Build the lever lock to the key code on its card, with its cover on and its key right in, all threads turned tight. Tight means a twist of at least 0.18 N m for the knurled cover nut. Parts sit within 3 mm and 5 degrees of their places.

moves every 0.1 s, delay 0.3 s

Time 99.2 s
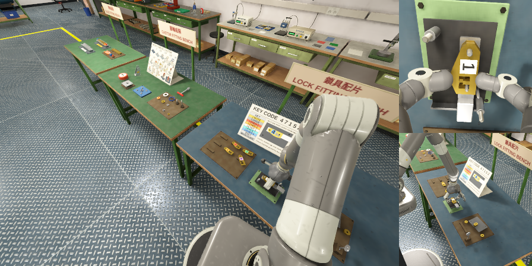C551 R605715331499600498570502571028t500472659i530596676m500523660r470595676e572557302

R462491543i500516489r500518488
R460498545501500499500i500513490r500511492
R459500546i500510492r500508494
R459500546r500505496
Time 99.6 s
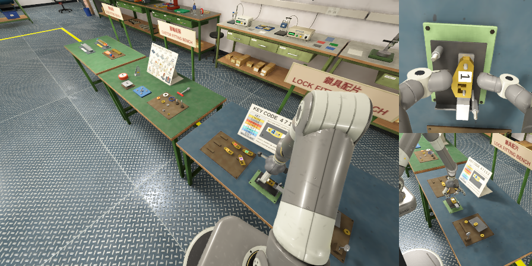C551 R595707343499600498570502571030t500472658i530612667m500525660r470613666e560555304

R459500546
R459501547e471519515
R460503546e472522515
R461507543
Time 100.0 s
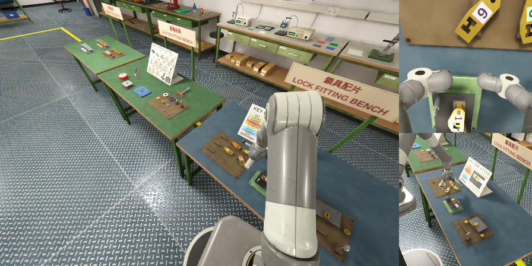C551 R577707363500600499570501571029t500472658i530624657m500525660r470624657e547561311

R468517537501500500500
R475526530
R484527518
R493522509i500500499
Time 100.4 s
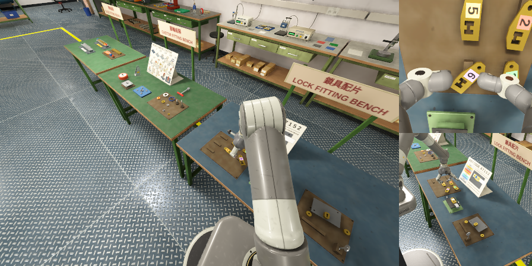C551 R560709383500600499570501571029t500472658i530624657m500525660r470625657e536573318

R499512503502500500500
R501504500i500501499
R500500499
hold
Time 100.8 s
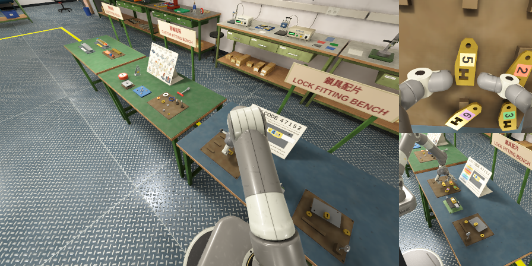C551 R553720390500600499570501571029t500472658i530623658m500525660r470625657e534583322

R501501499
R501505499
R501509499
R500507500
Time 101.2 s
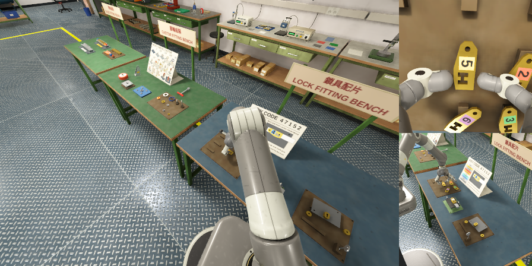C551 R553720390500600500570500571029t500472658i530625657m500525660r470625657e534582322

R500503500
hold
Rt500504500m500496500
Rt500505500m500495500
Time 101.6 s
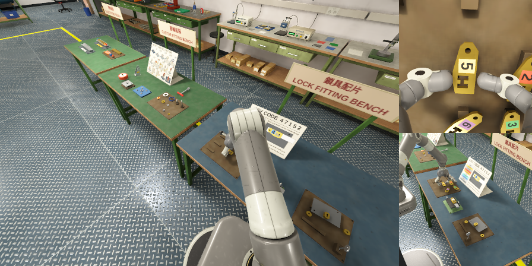C551 R554723390500600500570500571029t500472658i530625657m500525660r470625657e534584323

Rt500505500m500495500
R500500500t500504500m500495500
Rt500500499i500499501m500496498
Rt500504497i500495504m500490495r500497503
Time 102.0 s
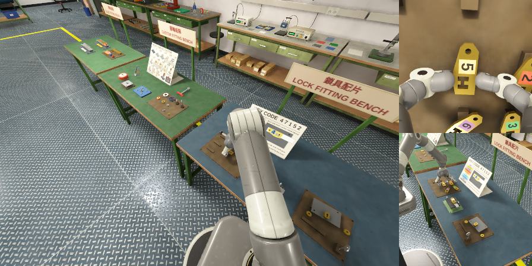C551 R554723390500600500570500571023t500476658i530625657m500522661r470625657e534584323

Rt500508495i500493506m500485491r500493506
Rt500510495i500493506m500484491r500491508
R500499500t500511495i500492506m500483492r500492506
R500494500i500492506r500492506
R500488500t500511494i500492506r500493505
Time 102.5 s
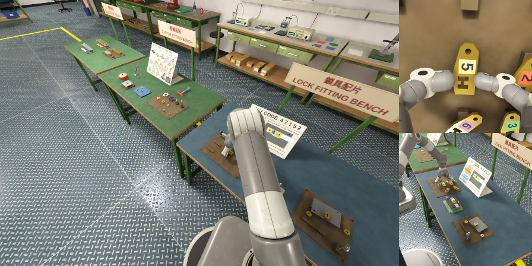C551 R554723390500600500570500571022t500475658i530618663m500521660r470618663e534584323

R500485500i500492505m500483491
R500485500i500492505
R501491500i500493504r500501499
Ri500493504
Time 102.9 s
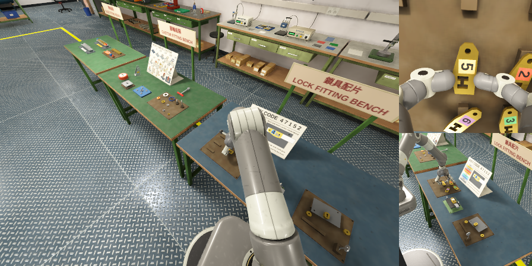C551 R554719390500600500570500571022t500475659i530610669m500520660r470607671e534581322

hold
Ri500495502
R500498499
R502491497i500497501
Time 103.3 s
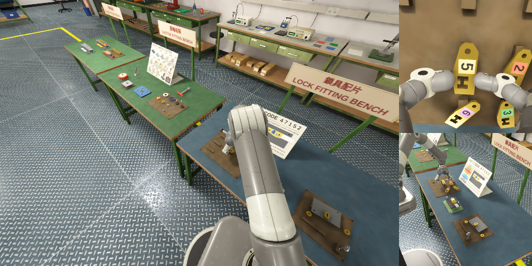C551 R554717390500600500570500571022t500475659i530601674m500520660r470603673e534580321

R506483493i500496502
R516477482
R527476471
R535484462499500501500
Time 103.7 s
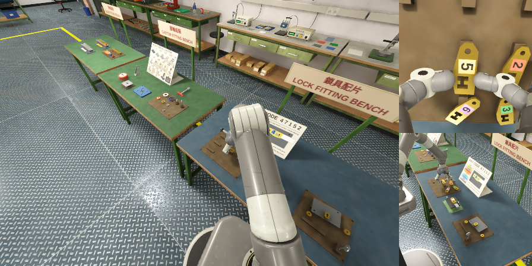C551 R555713389500600500570500571022t500475659i530597675m500520660r470603674e535576319

R538494457
R539499456
R539499456
R540499456e524486488
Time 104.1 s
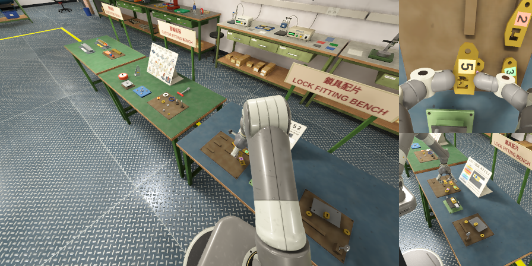C551 R569706373499600500570500571022t500475659i530594677m500520660r470603674e543564312

R540500456499500501500e525488488
R539501456
R539500457
R537502459499500500500
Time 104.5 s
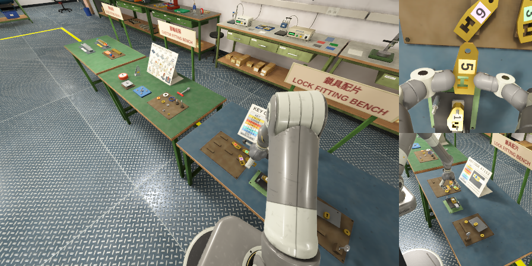C551 R586706353499600500570501572022t500475659i530594677m500520660r470603674e555556306

R532505463
R521510476
R511513488
R504510495
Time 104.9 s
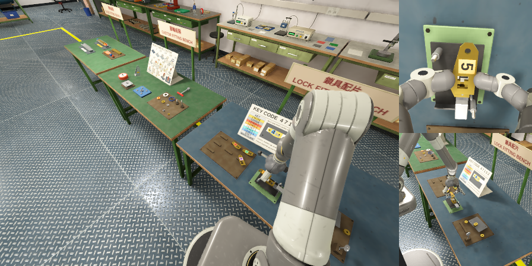C551 R602707335498600499570502572022t500475659i530594677m500520660r470603674e568553300

hold
hold
hold
hold
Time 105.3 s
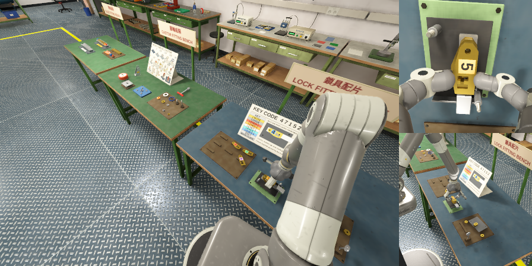C551 R605711331498600499570502572022t500475659i530594677m500520660r470603674e572555301

hold
R500502500
R500503500
R500504500
R500505500
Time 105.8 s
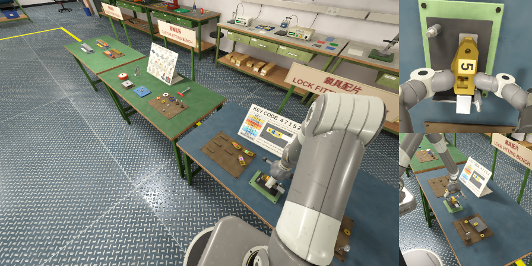C551 R605712332498600499570502571022t500475659i530594677m500520660r470603674e572555301

R500505500
R500505500
hold
hold
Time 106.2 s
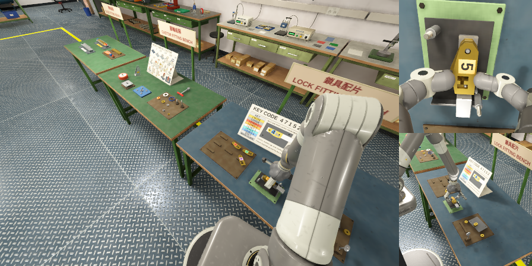C551 R605714332498600499570502572022t500475659i530594677m500520660r470603674e572557302

hold
Rt500509495m500487494r500504498
Rt500503498m500496498r500502499
R500499500t500499500m500501500r500499500
R500498500r500498501
R499493503500497500500t500497500m500502500
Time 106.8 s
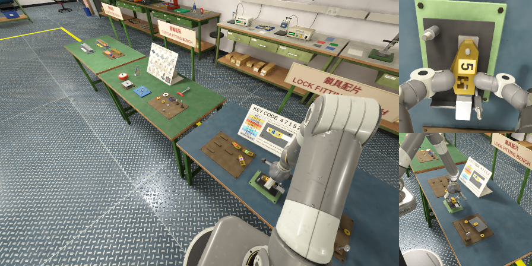C551 R605714331498600499570502571022t500475659i530594677m500520660r470604673e573557302

R496488508500491500500t500495500i500506497m500506500r500505497
R490489518500478499500t500496500i500517491r500513491
R485494528500466499500i500523486r500513491
R482498533500460500500i500521486r500512491
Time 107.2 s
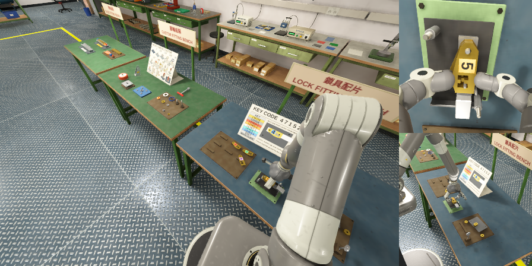C551 R605712333498600499567502574025t500474658i530594677m500522661r470603673e571555301

R483499534500457500500i500514490r500511491
R483500533500456500500i500508493
R482500534500456500500t500501500i500504496r500506495
R482500535501457500500i500503497
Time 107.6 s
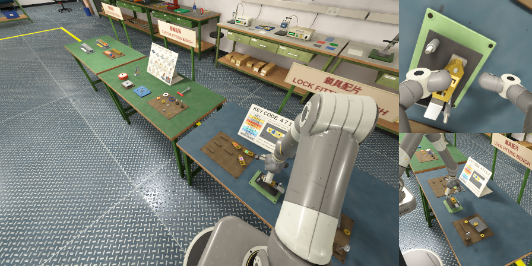C551 R598710345500600499520501598033t500471658i530618663m500527661r470617664e569557303

R481500534501457500500
R482500534500456500500e502512509
R482500534500456501500e503514510
R482500534501457501500i500505496
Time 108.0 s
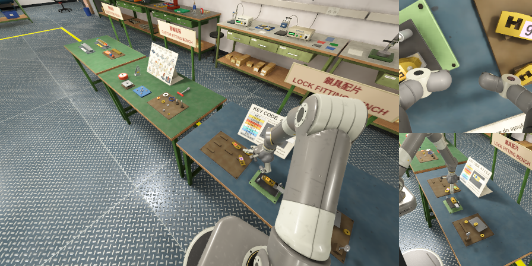C551 R590710360501600499453501588032t500471658i530620661m500527661r470625657e571561307

R482500534501457501500
R482500534501456500500i500503497
R482500535500456500500
R482501535500457500500
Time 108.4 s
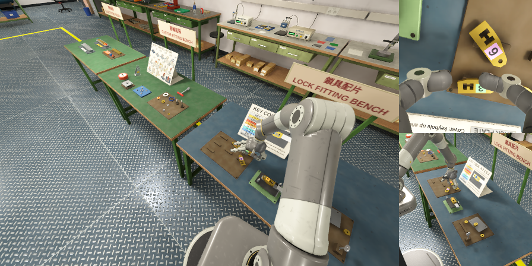C551 R582710376501600500408501539032t500471658i530623658m500527661r470625657e573568311

R483504533501458501500
R484512530501461501500
R486521527500466500500
R490523518500478500500
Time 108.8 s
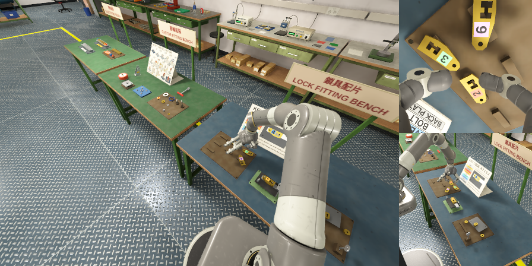C551 R574710391501600500404500472032t500471658i530625656m500527661r470625657e575578317

R495520508501491500500
R498510502
R500503500501499500500
hold
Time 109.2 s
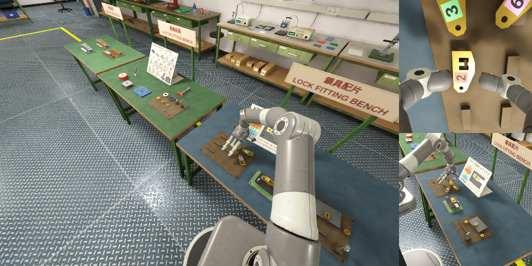C551 R569719401500600499424499435032t500471658i530625656m500527661r470625657e574591322

hold
R500504500
R500509499
R500508499
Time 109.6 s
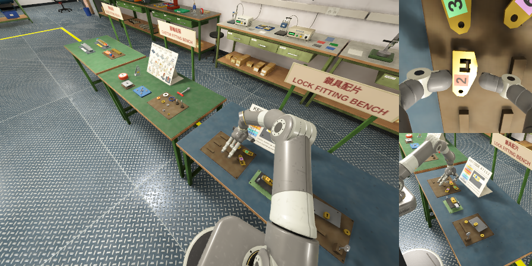C551 R569721401500600500425500434032t500471658i530625656m500527661r470625657e574592323

R500504500
hold
hold
Rt500504500m500495500
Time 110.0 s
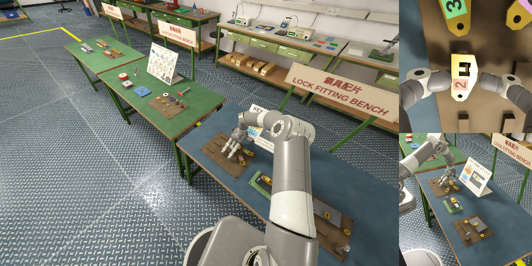C551 R569723401500600500425500434032t500471658i530625656m500527661r470625657e574594323

Rt500505500
Rm500494500
Rt500500499m500498500
Rt500502498i500497503m500493497r500499501
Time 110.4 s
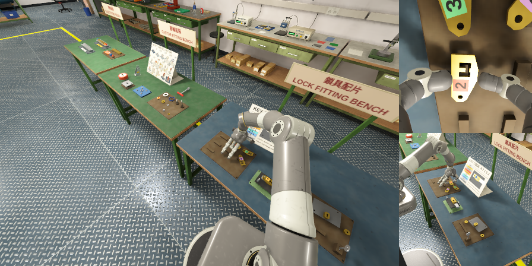C551 R569723401500600500425500434026t500474658i530625656m500524661r470625657e574594323

Rt500506496i500493506m500487493r500495504
R500499500t500510495i500493506m500483491r500491507
R500494500i500492506m500484492r500492507
R500487500t500511495i500492506m500483492r500492506
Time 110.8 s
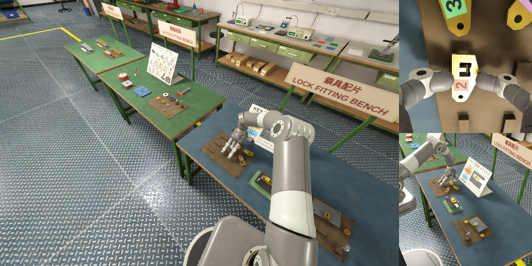C551 R569723401500600500425500434026t500474658i530623659m500522660r470623659e574594323

R500484500i500492506r500492506
R500486500i500492505r500492505
R500492500t500512494i500492505r500492505
Ri500492505r500492505
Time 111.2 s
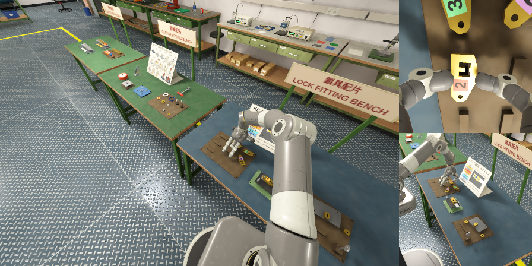C551 R569719402500600500425500434025t500473659i530613666m500522660r470613667e574591322

Ri500492505r500492504
Ri500492504r500494503
R500498499
R502491496i500496502r500495502
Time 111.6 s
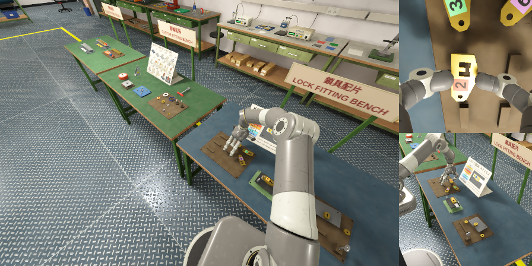C551 R569717402500600500425500434025t500474659i530603672m500522660r470603673e574589322

R505483491i500496502
R511476479
R518475465500499500500
R524483454
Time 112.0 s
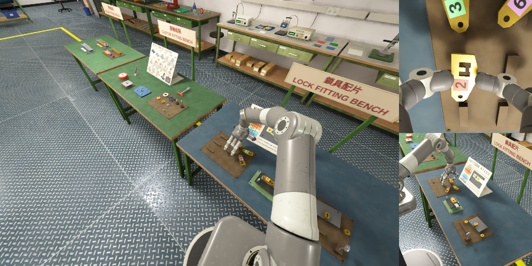C551 R570713399500600500425500434025t500474659i530597675m500522660r470597675e575585320

R527494448499499500500
R528499447499498501500
R527500447499498501500
R527500446499498500500
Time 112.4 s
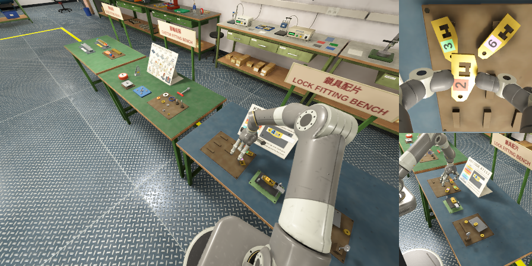C551 R579706381501600501426501433025t500474659i530595676m500522660r470596676e582569309

R527500446e511479474
R527500447499498500500
R527500448
R526502451499499500500
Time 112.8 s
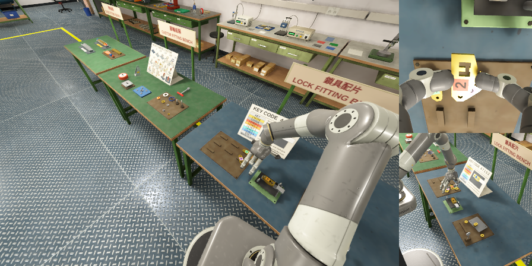C551 R591706357500600501428501430025t500474659i530595676m500522660r470596676e589559296

R523505456499499500500
R515510470499499500500
R508513485
R503510495
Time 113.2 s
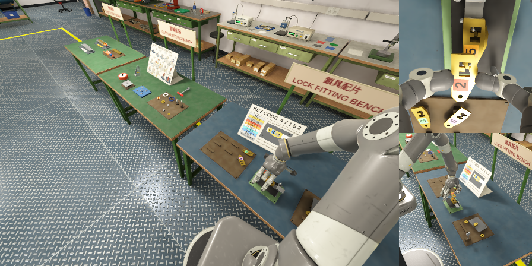C551 R602707335500600500430500429025t500474659i530595676m500522660r470596676e595553285

hold
hold
hold
hold
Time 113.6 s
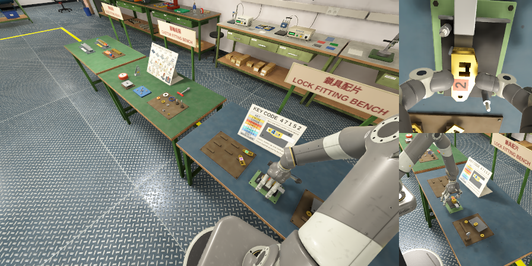C551 R604711331500600500430500428025t500474659i530595676m500522660r470596676e597555285

R500500500500500499500
R500502500
R500504500
R500505500
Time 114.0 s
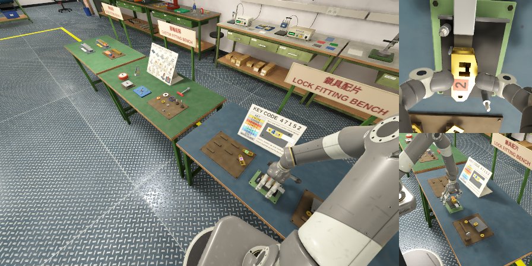C551 R604711331501600500430500428025t500474659i530595676m500522660r470596676e596555285

R500504500
hold
hold
hold
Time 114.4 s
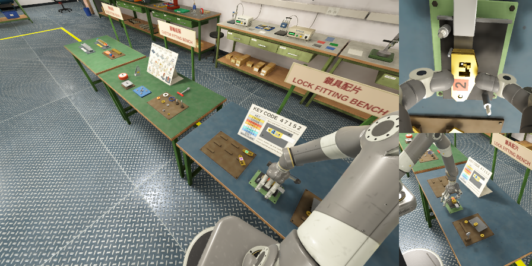C551 R604713331501600499430500428025t500474659i530595676m500522660r470596676e596556287

Rt500506497m500492497
R500499500t500500499m500499500
Rt500498500m500501500
R500498500t500499500
R501491499500501500500t500498501m500502500
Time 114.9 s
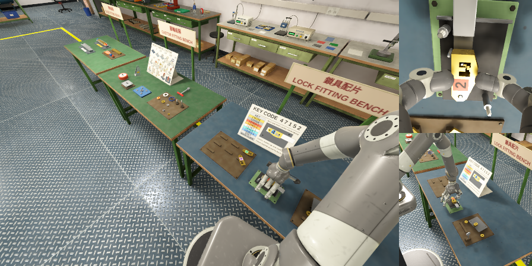C551 R604713331501600499430500428025t500474659i530595676m500522661r470596676e596556287

R505483497500505500500t500494500i500515492m500508500r500514493
R515481490500518500500t500495500i500517491r500517491
R524484483500531501500t500496499i500517490r500519488
R530490479500539501500t500499499i500514490r500515489
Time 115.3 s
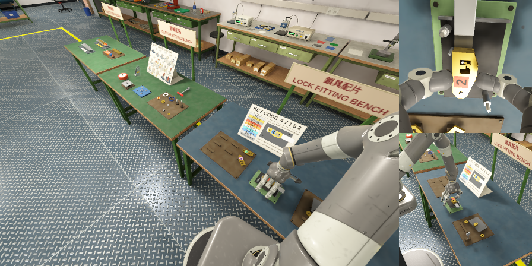C551 R605709330501600500428501431030t500471659i530598675m500524661r470598675e596553284

R533497478500543500500i500511491m500500499r500512490
R534500478500545500500i500510492r500508493
R534500478500545500500i500507494r500505496e503500496
R534500477500545500500
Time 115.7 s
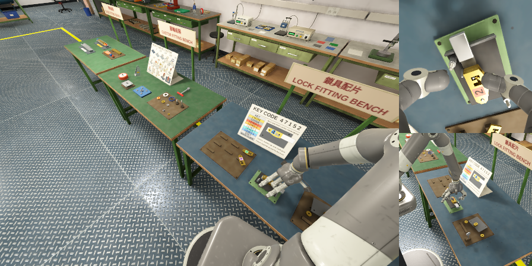C551 R618705322500600499402500481039t500468658i530618663m500530661r470620661e597550277

R533500478500544499500
R533500477500544499500
R533500477500544500500
R533500477500544500500
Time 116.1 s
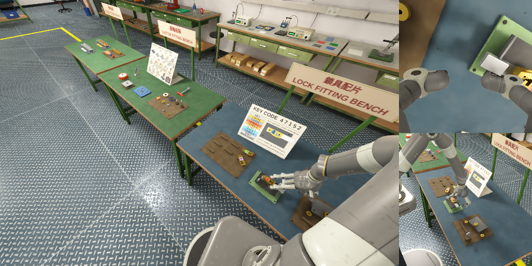C551 R633704312500600500413500549038t500468658i530624657m500529660r470625657e599550275

R533500478500544500500
R533500478500544500500
R534500478500544500500
R533502478500543499500
